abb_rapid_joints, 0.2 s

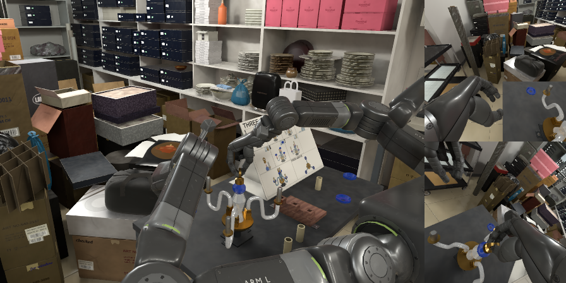R joints 115 6 -86 85 78 -72 50, 512 130 232, 1 0 -100, 83 56 1, 0, tips 12 45 122, 27 50 123, 7 58 126, -10 43 56, -22 42 51. L joints 147 83 -116 124 75 -71 88, 476 343 251, 29 -41 -86, -81 -58 0, 24, tips 15 -28 124, 24 -66 125, 6 -66 125, -10 -40 66, -22 -39 60. Torso joints 197. Base. Camera -192 635 666, 81 -47 -36, -50 -87 1
T_ROB_R: MoveAbsJ [115.1,5.8,-85.8,85.3,78.1,-71.8,50.2], vmax, fine, tool0;
T_ROB_R: g_MoveTo 0.0;
T_ROB_R: Set_thumb [12.4,44.5,122.0];
T_ROB_R: Set_index [27.1,49.7,122.8];
T_ROB_R: Set_middle [6.9,57.8,125.9];
T_ROB_R: Set_ring [-10.4,42.5,56.0];
T_ROB_R: Set_little [-22.1,42.1,51.0];
T_ROB_L: MoveAbsJ [147.3,83.4,-116.1,123.7,75.4,-71.4,88.3], vmax, fine, tool0;
T_ROB_L: g_MoveTo 23.6;
T_ROB_L: Set_thumb [14.6,-27.7,124.3];
T_ROB_L: Set_index [23.7,-66.3,125.1];
T_ROB_L: Set_middle [5.9,-66.4,125.4];
T_ROB_L: Set_ring [-10.1,-40.2,65.9];
T_ROB_L: Set_little [-21.7,-38.7,59.7];
Set_torso [196.5];
Set_base [0.0,0.0,0.0];

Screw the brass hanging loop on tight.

T_ROB_R: MoveAbsJ [115.4,5.4,-85.7,84.5,79.0,-72.7,49.8], vmax, fine, tool0;
T_ROB_R: Set_thumb [26.3,79.5,100.0];
T_ROB_R: Set_index [19.5,36.5,115.7];
T_ROB_R: Set_middle [4.4,30.7,109.0];
T_ROB_R: Set_ring [-10.2,42.4,56.2];
T_ROB_R: Set_little [-21.4,41.3,51.6];
T_ROB_L: MoveAbsJ [147.3,83.4,-116.2,123.8,75.4,-71.4,88.3], vmax, fine, tool0;
T_ROB_L: g_MoveTo 23.8;
T_ROB_L: Set_thumb [14.5,-27.9,124.3];
T_ROB_L: Set_index [23.6,-66.8,125.0];
T_ROB_L: Set_middle [6.0,-66.3,125.5];
T_ROB_L: Set_ring [-10.2,-40.1,65.8];
T_ROB_L: Set_little [-21.4,-38.6,59.8];
Set_base [0.0,-0.1,0.0];
